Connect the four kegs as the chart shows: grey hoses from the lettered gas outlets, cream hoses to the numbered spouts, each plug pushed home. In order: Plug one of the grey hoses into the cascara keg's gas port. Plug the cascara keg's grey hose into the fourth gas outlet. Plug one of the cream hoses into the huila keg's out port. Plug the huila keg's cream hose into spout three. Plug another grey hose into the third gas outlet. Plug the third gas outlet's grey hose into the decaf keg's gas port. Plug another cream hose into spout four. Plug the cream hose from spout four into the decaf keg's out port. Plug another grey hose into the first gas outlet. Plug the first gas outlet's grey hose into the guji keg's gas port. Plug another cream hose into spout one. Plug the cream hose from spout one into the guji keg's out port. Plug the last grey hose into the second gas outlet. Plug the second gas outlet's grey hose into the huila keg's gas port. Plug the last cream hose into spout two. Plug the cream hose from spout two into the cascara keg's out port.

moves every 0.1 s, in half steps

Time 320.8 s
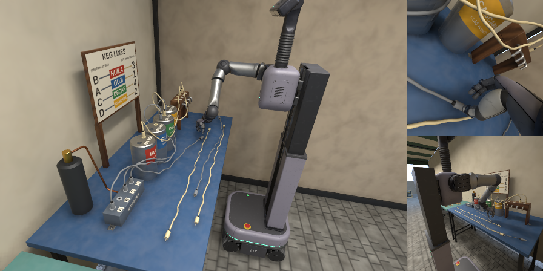C529 R505670567506600507440498580022t512522605i520556605m506556605r492534555e536574594

R501490498
hold
hold
R501494498500490500500t500502500i500499500m500499500
R501488498500478500500
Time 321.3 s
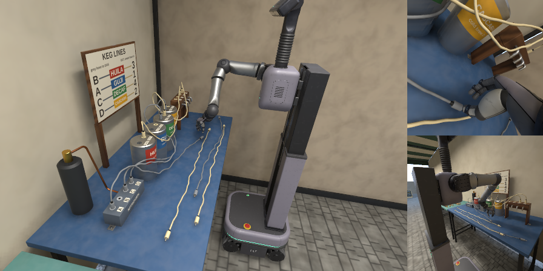C529 R505669567506600507439498579021t512523605i520556605m506556605r492534555e536573594

R501478498497458500500
R502470501497442500500e516458535
R503462500496428499500e523450545
R503458500496418499500e531444554
R504456498496412499500
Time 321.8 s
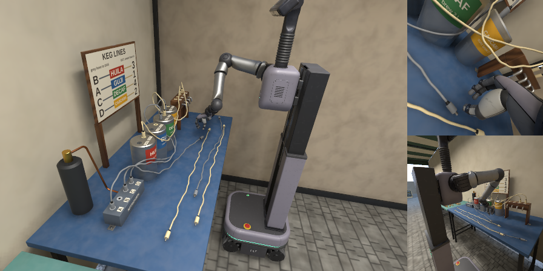C529 R504663567503600506412500547019t512524605i520555605m506556605r492534555e539565600

R503456500496410499500
R504454498494410498500
R503454500494410498500
R504454498494410498500
R503454500496410499500
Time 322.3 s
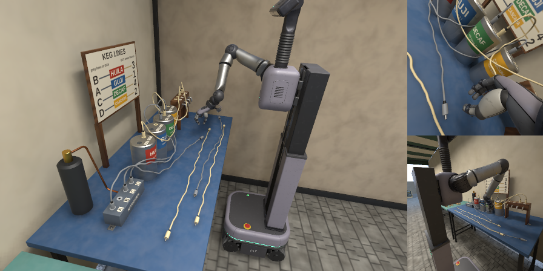C529 R505654567501600504401501489019t512524605i520555605m506555605r492534555e548553610

R501454498496412499500
R503454500496412499500
R505452504494412498500
R506452512495410496500
R512450527497410498500
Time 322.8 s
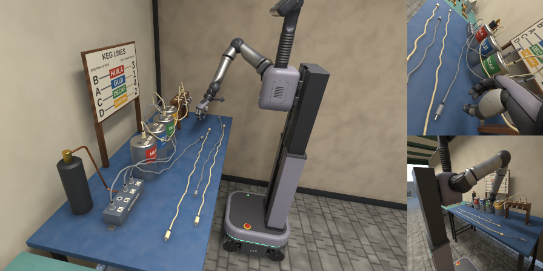C529 R505646568500600501424500435019t512524605i520555605m506555605r492534555e555544614

R519448545498410496500
R528444562499410494500e537472518
R533442576500410493500
R536440581502410491500
R535440582502410491500
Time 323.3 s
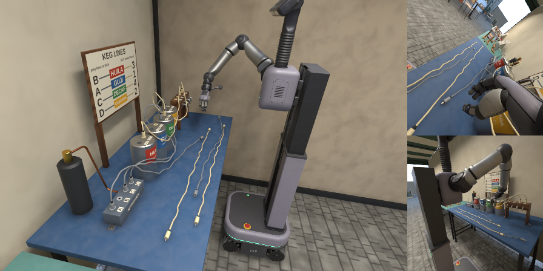C529 R510635580502600501474502403019t512524605i520555605m506555605r492534555e563539617

R534440584502412491500
R534440584503412492500
R534440584502412494500
R535440582502410494500
R535442580502414491500
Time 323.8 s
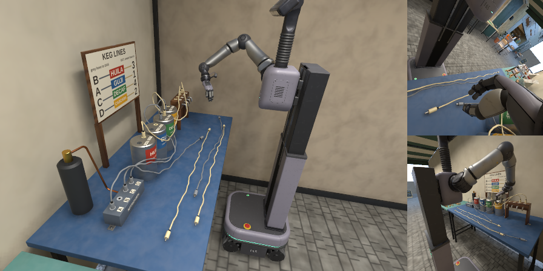C529 R517624597504600504532503405019t512524605i520555605m506555605r492534555e566539619

R531446574502418491500
R526456561502434494500
R520466543502450494500
R512478524502468497500
R507488510
